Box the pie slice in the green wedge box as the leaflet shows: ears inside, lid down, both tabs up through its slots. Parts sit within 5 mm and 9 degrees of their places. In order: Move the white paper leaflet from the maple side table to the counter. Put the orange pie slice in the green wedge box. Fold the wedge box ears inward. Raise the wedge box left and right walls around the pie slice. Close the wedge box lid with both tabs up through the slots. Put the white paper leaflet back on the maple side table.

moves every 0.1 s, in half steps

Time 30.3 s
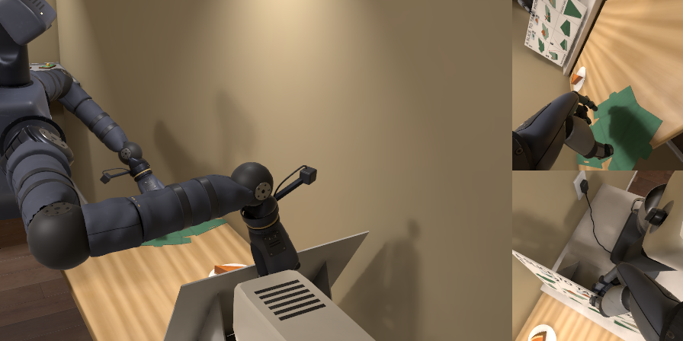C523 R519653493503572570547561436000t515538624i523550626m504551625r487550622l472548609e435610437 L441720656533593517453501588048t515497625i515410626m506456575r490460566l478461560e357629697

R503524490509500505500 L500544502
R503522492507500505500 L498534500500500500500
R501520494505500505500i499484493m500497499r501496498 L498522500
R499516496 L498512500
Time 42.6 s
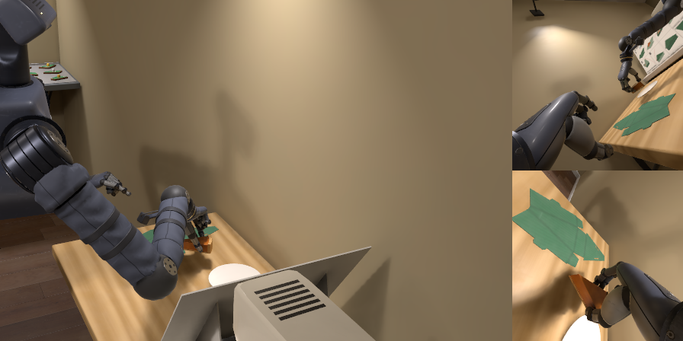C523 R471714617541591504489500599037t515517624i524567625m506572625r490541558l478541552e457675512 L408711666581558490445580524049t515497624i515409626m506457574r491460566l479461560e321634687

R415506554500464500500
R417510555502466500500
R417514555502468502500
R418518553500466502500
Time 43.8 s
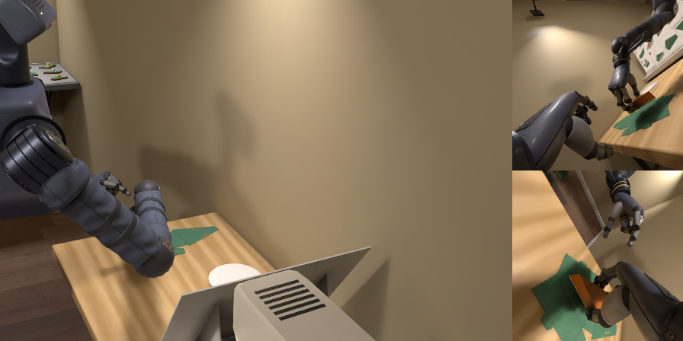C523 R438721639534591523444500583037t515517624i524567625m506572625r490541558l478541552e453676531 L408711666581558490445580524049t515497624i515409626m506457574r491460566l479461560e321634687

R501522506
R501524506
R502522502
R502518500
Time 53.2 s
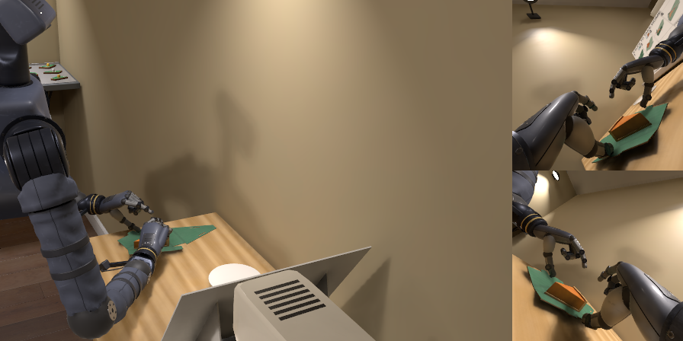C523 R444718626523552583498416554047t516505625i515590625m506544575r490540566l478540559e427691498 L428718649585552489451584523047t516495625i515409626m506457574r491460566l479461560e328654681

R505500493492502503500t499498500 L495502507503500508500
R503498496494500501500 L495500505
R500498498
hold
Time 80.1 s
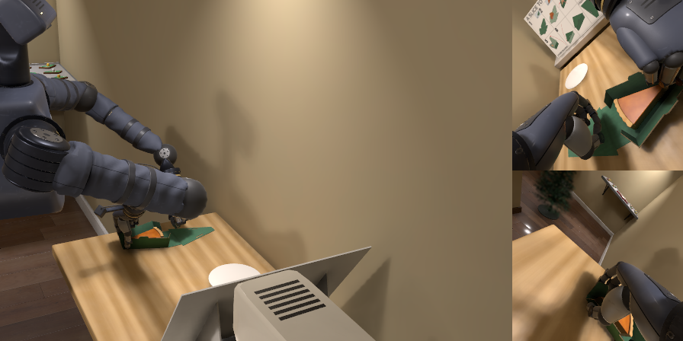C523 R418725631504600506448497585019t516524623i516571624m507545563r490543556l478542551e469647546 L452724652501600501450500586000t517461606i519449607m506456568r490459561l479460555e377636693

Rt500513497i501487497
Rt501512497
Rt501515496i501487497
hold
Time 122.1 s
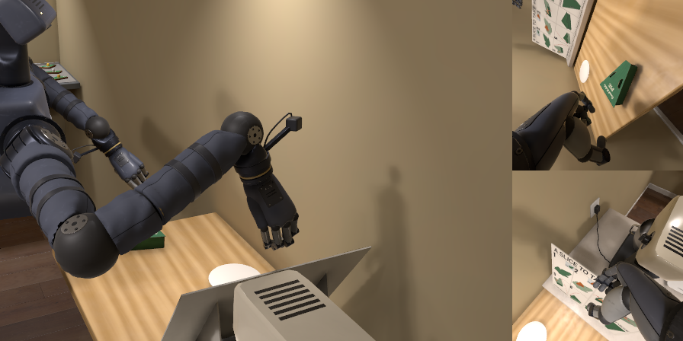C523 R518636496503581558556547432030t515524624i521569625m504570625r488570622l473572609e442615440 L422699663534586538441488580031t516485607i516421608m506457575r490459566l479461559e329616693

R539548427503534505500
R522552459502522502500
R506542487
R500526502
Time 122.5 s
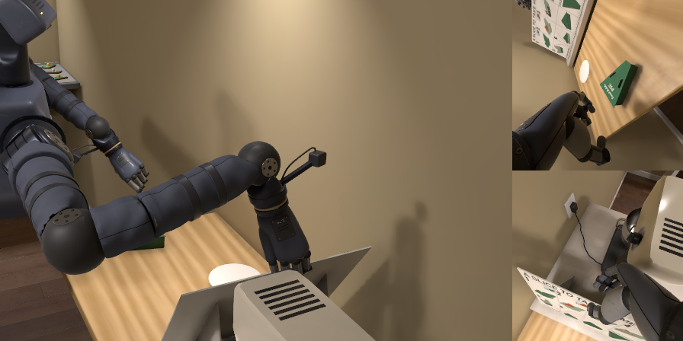C523 R524646486510580559542550424030t515524624i521569625m504570625r488570622l473572609e439612438 L422699663534586538441488580031t516485607i516421608m506457575r490459566l479461559e329616693

R497512504
hold
hold
R495516507r500499500l500499500
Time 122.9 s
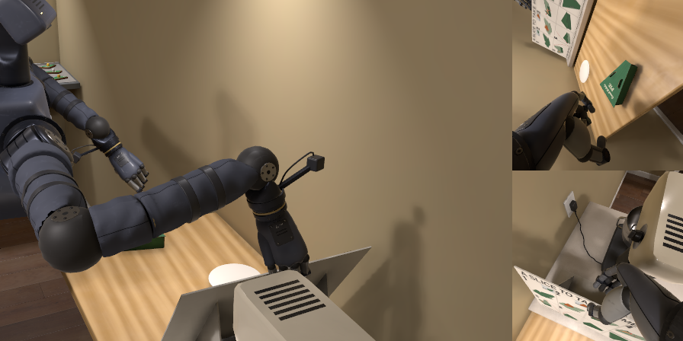C523 R524647486511580559542550424030t515524624i521569625m504570625r488570622l473572609e438612438 L422699663534586538441488580031t516485607i516421608m506457575r490459566l479461559e329616693

R492530515t500505500i500498500m500499500r500496500l500496500
R489538521t500502500i500497500m500497500l500497500
R489536519t500504500i500498500m500498500r500495500l500495500
R491532517t501512497i500493499m500496499r500496500l500496500
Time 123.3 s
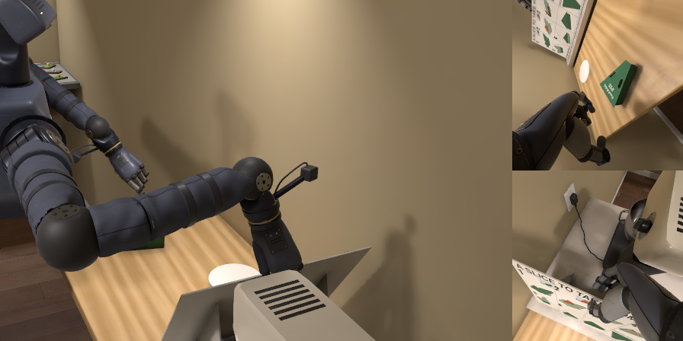C523 R522655490510580558542550424025t515527624i521567625m504568625r488566622l472568609e437611438 L422699663534586538441488580031t516485607i516421608m506457575r490459566l479461559e329616693

R494526513t500503500i500496500m500495500r500495500l500495500
R495516509t499502501i500496500r500495500l500495500
R497510504i500497501m500496501r500495500l500495500
Rt500502500i500496500m500495500r500494500l500495500
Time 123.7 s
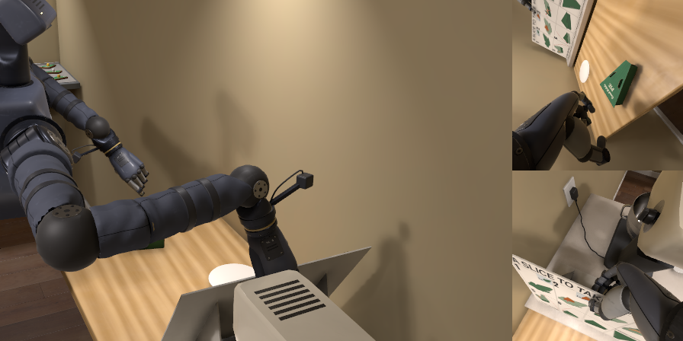C523 R521658492511580559542550424016t515532624i521562625m504563625r488560622l472563609e437611438 L422699663534586538441488580031t516485607i516421608m506457575r490459566l479461559e329616693

Rt500505500i500495500m500495500r500494500l500495500
Ri500495500m500494500r500494500l500494500
Rt500499500i500495500m500495500r500495500l500494500
R500500500i500495500m500494500
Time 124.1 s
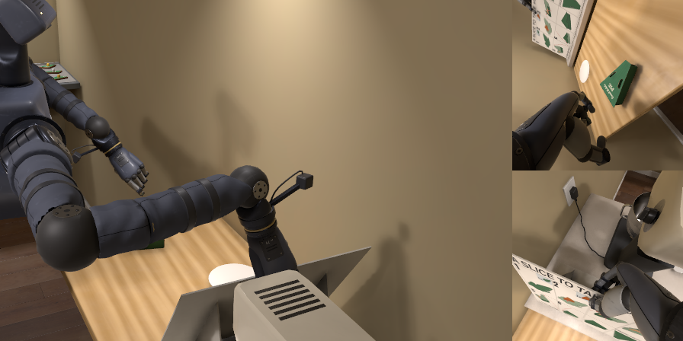C523 R521659492510580559542550424006t515534625i521556626m504556626r488552622l472555609e437611438 L422699663534586538441488580031t516485607i516421608m506457575r490459566l479461559e329616693

Rt500502500i500495500m500497500r500498500l501497500
Rt501512497i500496498m500499498l501499500
Rt500504500i500497500m500498500
Rt501510497i500495498m500497499r500496500l500497500
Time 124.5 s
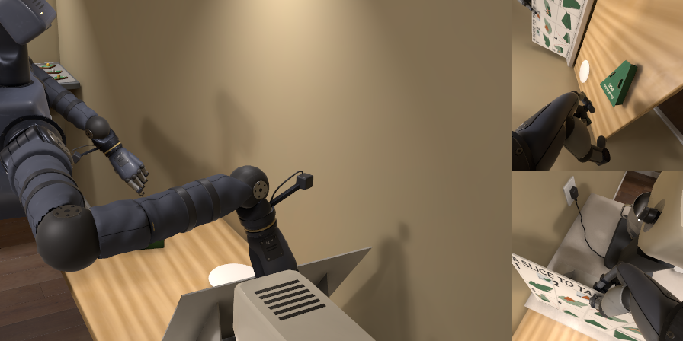C523 R521659492510580559542550424000t515537624i521551625m504553624r488551622l473552609e437611438 L422699663534586538441488580031t516485607i516421608m506457575r490459566l479461559e329616693

R500496500t502519492i499488495m500494498r500496498
R500490500t503529486i498482491m501492496r501494497
R497476504i498485492r501494497
R495464505t504530486i498484492m500492497r501495498
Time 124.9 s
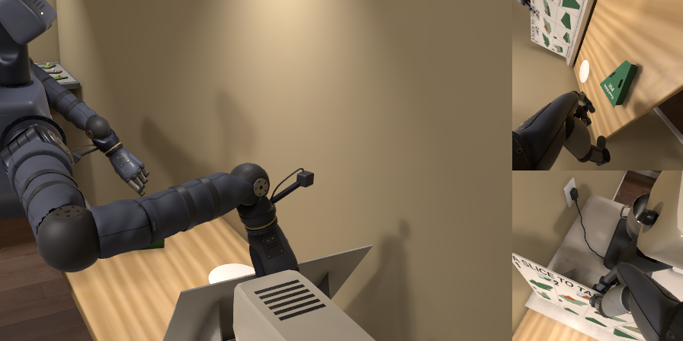C523 R521658492510580558542550424000t515537624i522549625m505550625r487550622l472550610e438611438 L422699663534586538441488580031t516485607i516421608m506457575r490459566l479461559e329616693

R495454509i497483492
R494450511t503530486
R492454511
R492462511
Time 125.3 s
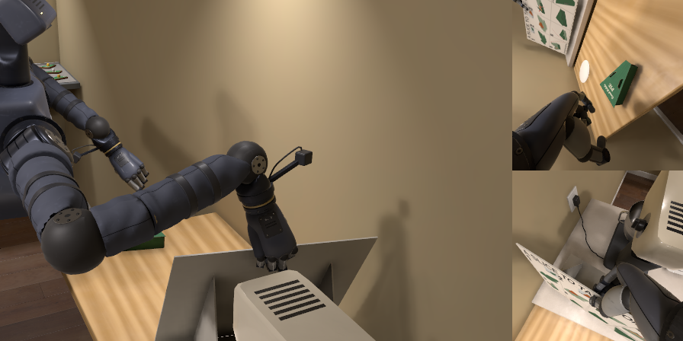C523 R519647494511581558542549424000t515537624i521550626m503549625r488547621l473549609e439613439 L422699663534586538441488580031t516485607i516421608m506457575r490459566l479461559e329616693

R495472507
R497482504i498481491m502493496
R500492502
R500496502
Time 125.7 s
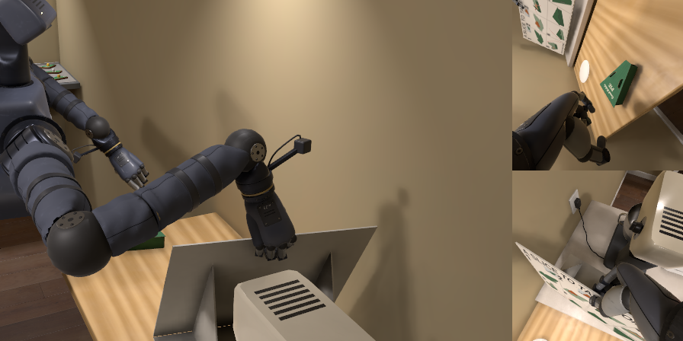C523 R519643495511581558542549424000t516537624i522550626m504549625r488548621l473549609e441614439 L422699663534586538441488580031t516485607i516421608m506457575r490459566l479461559e329616693

hold
hold
hold
hold
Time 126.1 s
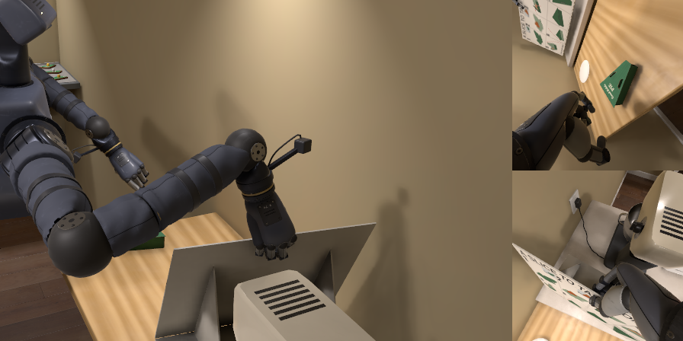C523 R519643496511580558542550424000t516537624i522550625m505549625r488548621l473549609e441614440 L422699663534586538441488580031t516485607i516421608m506457575r490459566l479461559e329616693

R497502495506494503500
R493506495512484504500
R486510496516474504500
R480512501518466505500e471470488
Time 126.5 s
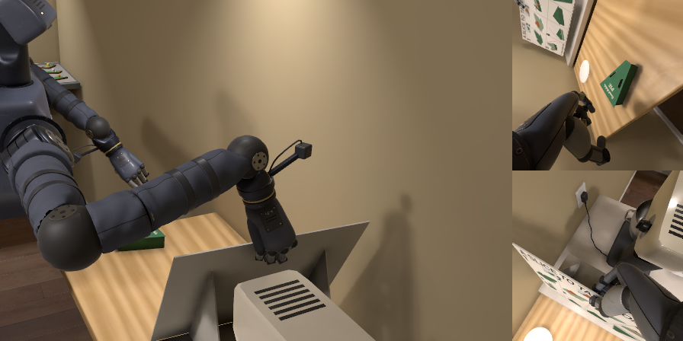C523 R517645495502577564549555433000t516537624i522550625m505549625r488548622l473549609e437610438 L422699663534586538441488580031t516485607i516421608m506457575r490459566l479461559e329616693

R473508522514462504500e485488494
R469504546510460501500e502506500
R466502564504458501500e515518506
R464500569502456500500
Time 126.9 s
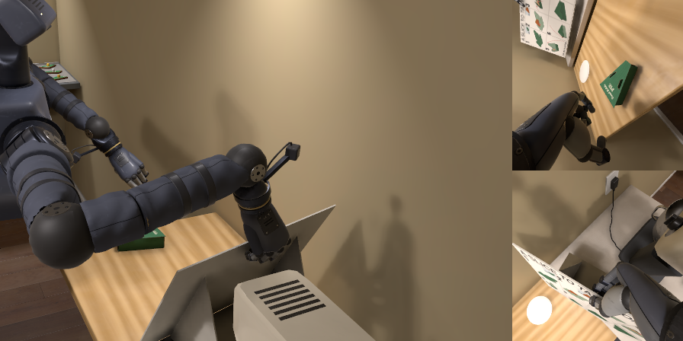C523 R511646501484572568563560451000t516537624i522550625m505549625r488548622l473549609e436610437 L422699663534586538441488580031t516485607i516421608m506457575r490459566l479461559e329617693

R461498573502456500500
R457498575502458502500
R450498578500458502500
R448498579500458500500
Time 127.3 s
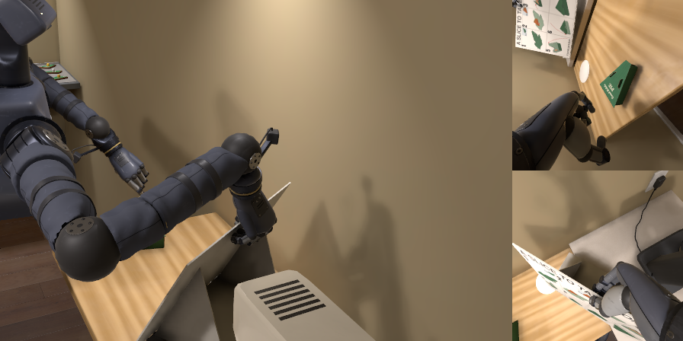C523 R499646519461572557576561476000t516537624i522550625m505549625r488548622l473549609e444618442 L422699663534586538441488580031t516485607i516421608m506457575r490459566l479461559e329617693

R446500581502458500500
R442500582502458502500
R438500582500458502500e550538544
R436502580500460500500e550532548
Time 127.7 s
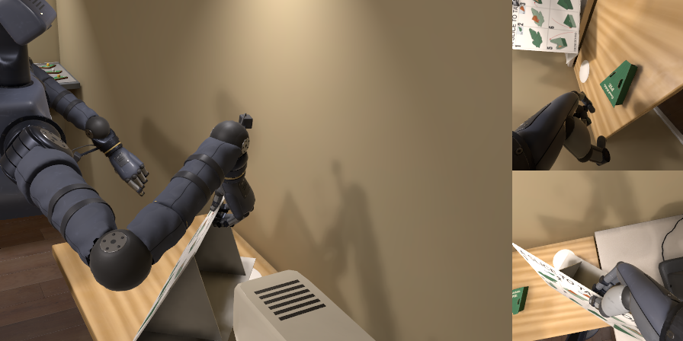C523 R486647536445572543580560501000t516537624i522550625m505549625r488548622l473549609e454627450 L422699663534586538441488580031t516485607i516421608m506457575r490459566l479461559e329616693

R434502575502462500500e547530551
R433502571502464502500e547530555
R431502569500466502500t502530486i497481490
R432504565500466502500
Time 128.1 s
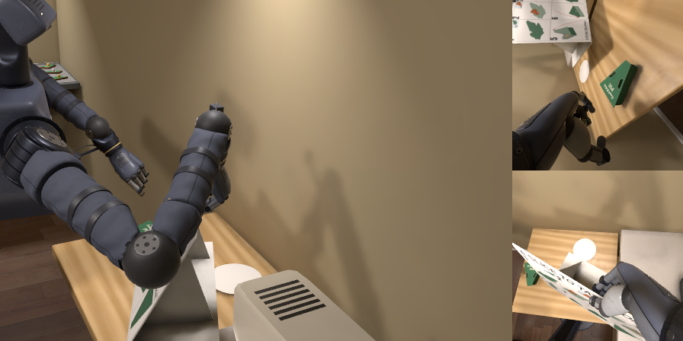C523 R473647549437572528577560520000t516537624i522550625m505549625r488548622l473549609e464633462 L422700663534586538441488580031t516485607i516421608m506457575r490459566l479461559e329617693

R430504563502468500500
R430506563502468500500
R431506559500470502500
R436510553500472502500
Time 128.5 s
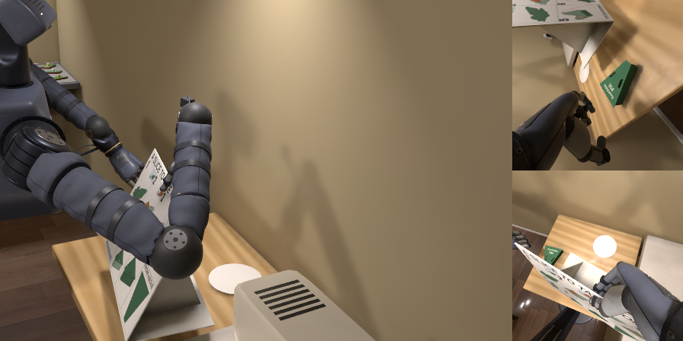C523 R458649562432572513570560538000t515537624i520550625m505549625r488548621l473549609e472638477 L422699663534586538441488580031t516485607i516421608m506457575r490459566l479461559e329617693

R445516543500478502500
R457522530500484502500
R469522518500490500500
R478516509500494500500
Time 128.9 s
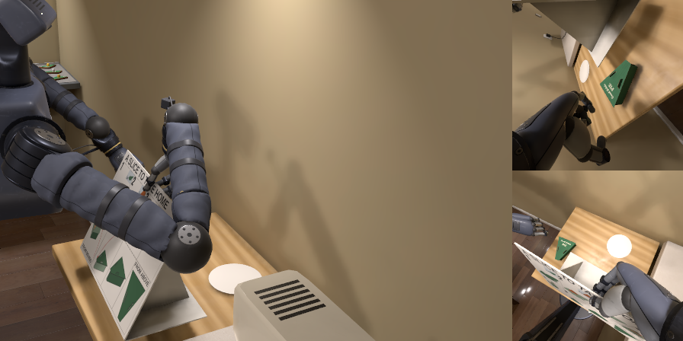C523 R446653570430572501563560548000t515537624i520550625m505549625r488548621l473549609e475642486 L422700664534586538441488580031t516485607i516421608m506457575r490459566l479461559e329617693

R489508504500496500500
R498502502
R500500500500500502500
hold
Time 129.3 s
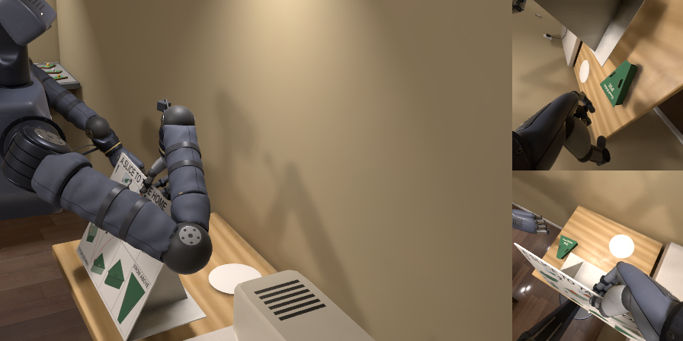C523 R445655570431572500563560550000t515537624i520550625m505549625r488548621l473549609e475643487 L422699663534586538441488580031t516485607i516421608m506457575r490459566l479461559e329617693

R500500500
R500516502500500502500
R497534506499500504500
R497542506499500506500
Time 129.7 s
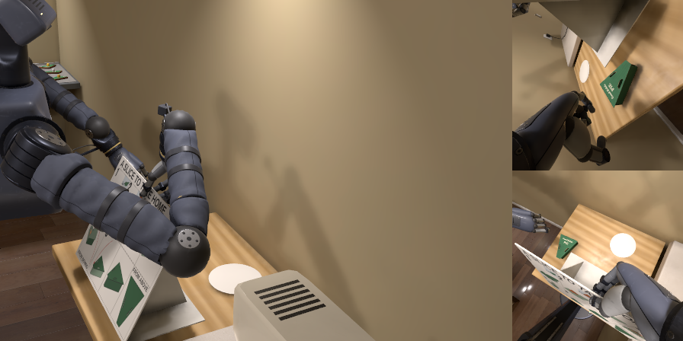C523 R445657571430571500562561550000t515537624i520550625m505549625r488548621l473549609e474645486 L422699663534586538441488580031t516485607i516421608m506457575r490459566l479461559e329617693

R499540506499498506500t502530486i499481491m500492495r501498499
R499538504499498504500
R498534502499500504500
R500530502
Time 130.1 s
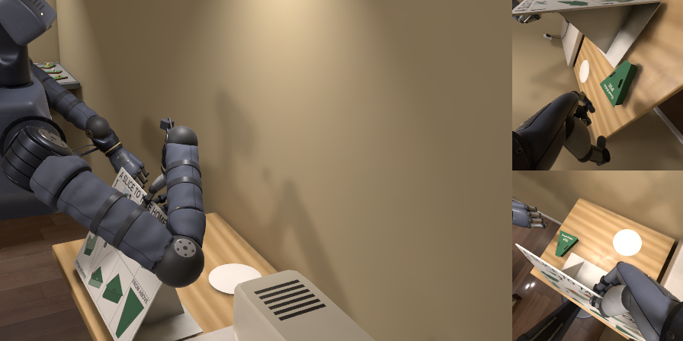C523 R444666572427569499559563550000t515537624i520550625m504549624r488548621l473549609e471649485 L422700663534586538441488580031t516485607i516421608m506457575r490459566l479461559e329617693

R500526500
R500520500
R500514500
R500510500
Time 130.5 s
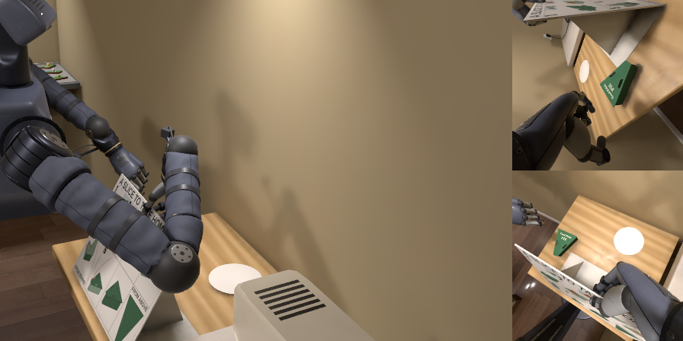C523 R444671572427568499559563550000t515537624i520550625m504549624r488548621l473549609e470651484 L422699663534586538441488580031t516485607i516421608m506457575r490459566l479461559e329617693

R500508500
Rm501492496r500499500
hold
hold
R498506498498500500500t501516494i500491496m501497498
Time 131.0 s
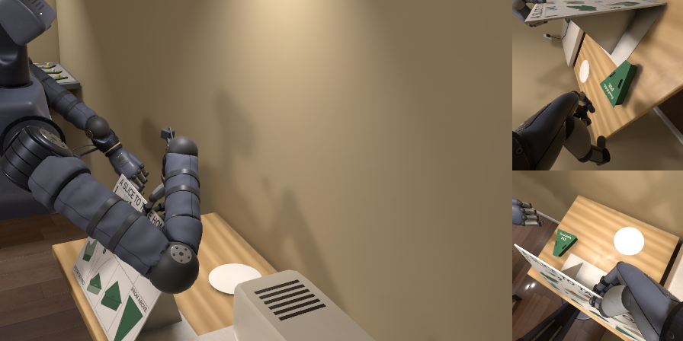C523 R444672572427568500559563550000t515536624i520549625m503548624r488548622l473549609e469651484 L422699663534586538441488580031t516485607i516421608m506457575r490459566l479461559e329617693

R498504498t500501500i500501500m501500500
R498502498t500499500i500502500m500502500r500502500l500502500
R498500500t500498500i500503500m499503500r500504500l500503500
Rt500497499i500504500m499504500r500505500l500505500
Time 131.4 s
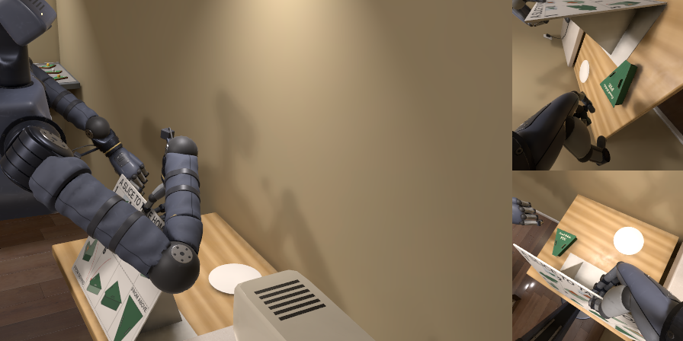C523 R444672572427569499559564549003t515533625i520552625m503551624r488550621l473552609e470651484 L422700663534586538441488580031t516485607i516421608m506457575r490459566l479461559e329617693

Rt500494499i500511500m500510500r500508500l500512500
Rt500486499i500517500m500513500r500518501l500518500
Rt500489500i500517500m500518501r500515500
Rm500513501l500509500
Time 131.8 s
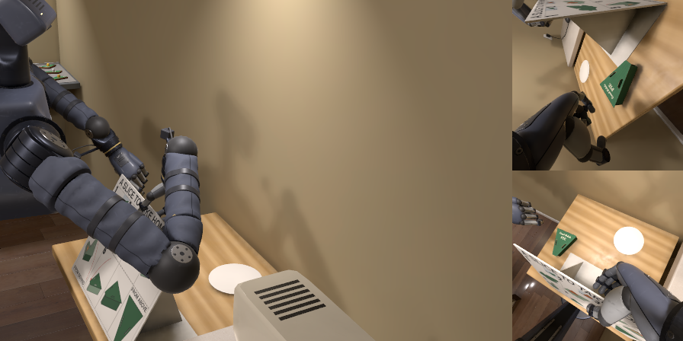C523 R444672572427569499559564549032t515522624i520569625m503568625r488567622l473569609e470651484 L422699663534586538441488580031t516485607i516421608m506457575r490459566l479461559e329617693

R500498500t500501500i501503500m501506501r499506500l500505500
R506488501t500499500i501503500m501504500r499507500l500506500
R511476506t500497500i500504500m500504500r500507500l500506500
R519462511t500495500i500505500m500505500r500506500l500506500
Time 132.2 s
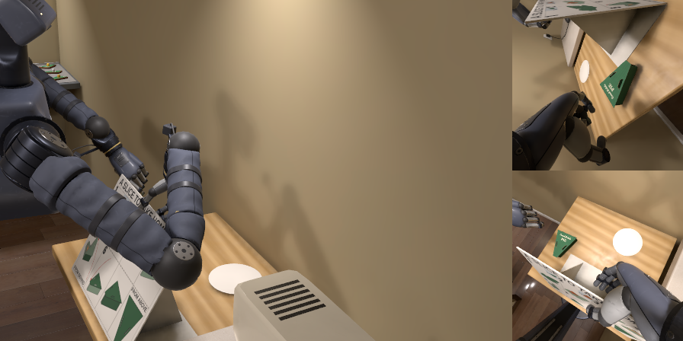C523 R445669572427568499559564549037t515521624i521573625m504573625r487573622l473575610e471650485 L422699663534586538441488580031t516485607i516421608m506457575r490459566l479461559e329617693

R527452512i500504500m500504500r500504500l500504500
R533448509t500495500i500505500m500505500r500505500l500505500
R538450502
R548454489t500494500i500505500m500505500r500506500l500506500
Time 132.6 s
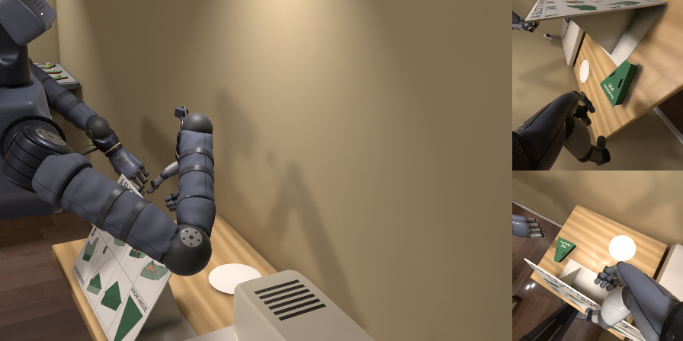C523 R453658574427568499559564549050t515515624i521579625m504580625r488580622l472582610e475645489 L422700664534586538441488580031t516485607i516421608m506457575r490459566l479461559e329617693

R556458478r500504500l500503500
R552466475t500495500i500504500m500504500r500504500l500504500e505466479
R539478481e505462479
R522488491e502476484
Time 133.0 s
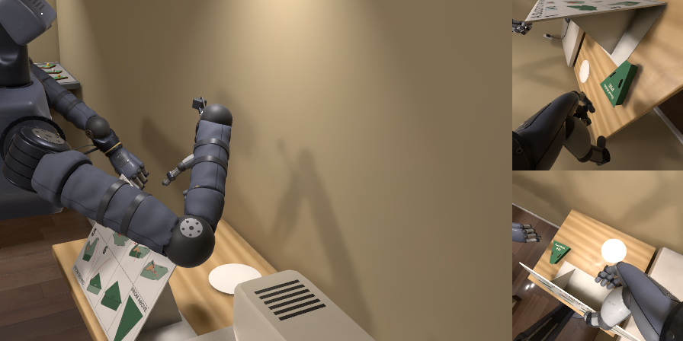C523 R463652570427569499559564549059t515510624i521584625m504584625r488584622l472587610e476638485 L422699663534586538441488580031t516485607i516421608m506457575r490459566l479461559e329617693

R507496497
hold
hold
hold
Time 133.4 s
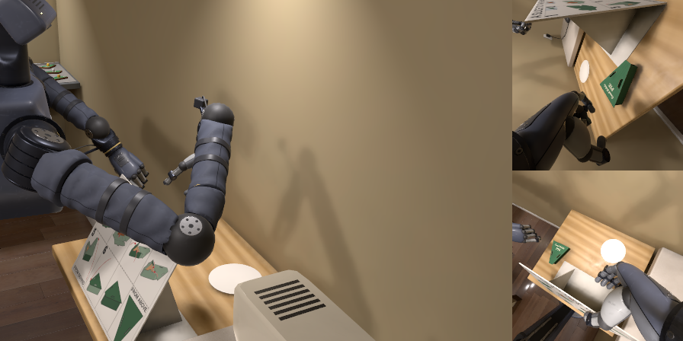C523 R463651570427568499559564549060t515509624i521584625m504584625r488584622l472587610e476637485 L422700664534586538441488580031t516485607i516421608m506457575r490459566l479461559e329616693

hold
hold
hold
hold
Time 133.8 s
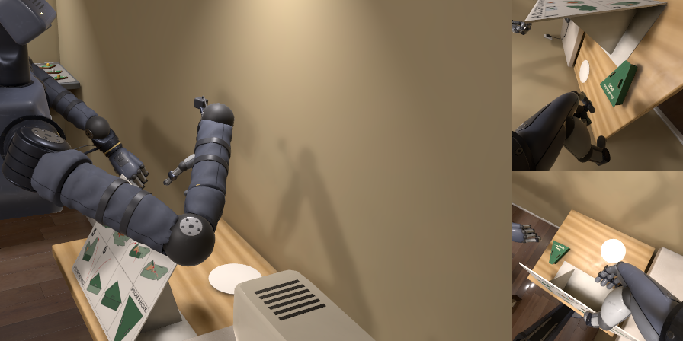C523 R463651570427569499559564549060t515509624i521584625m504584625r488584622l472587610e476637485 L422699663534586538441488580031t516485607i516421608m506457575r490459566l479461559e329616693

hold
hold
hold
hold
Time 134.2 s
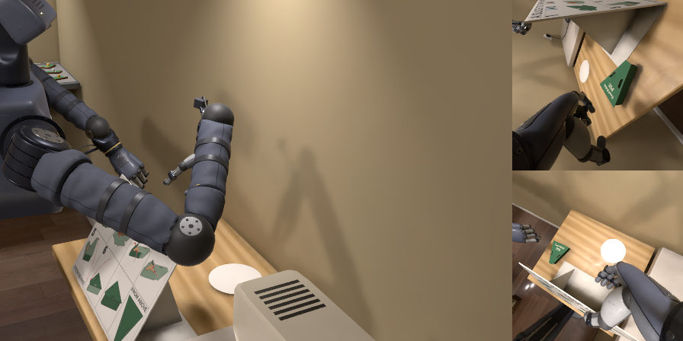C523 R463651570427569499559564549060t515509624i521584625m504584625r488584622l472587610e476637485 L422699663534586538441488580031t516485607i516421608m506457575r490459566l479461559e329616693

done
